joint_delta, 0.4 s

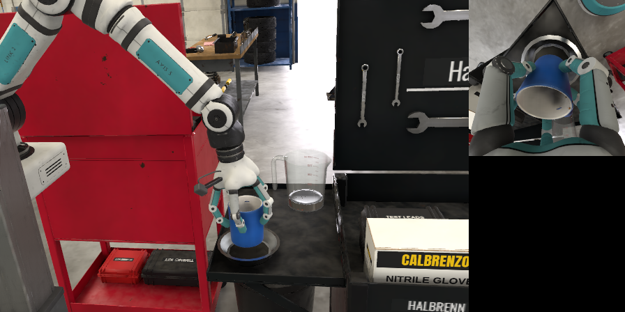R joints 92 36 100 0 35 -88, 40 -591 1076, 0 -16 -99, 100 -7 1, 71, tips 0 -43 146, 42 -13 146, 26 36 146, -25 35 146, -41 -13 146. Torso joints 857. Camera -818 -723 1581, 91 16 -38, 15 -99 -6

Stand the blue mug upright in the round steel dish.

R500530499501471499485t500520493i468511486m479475486r519476487l529509488
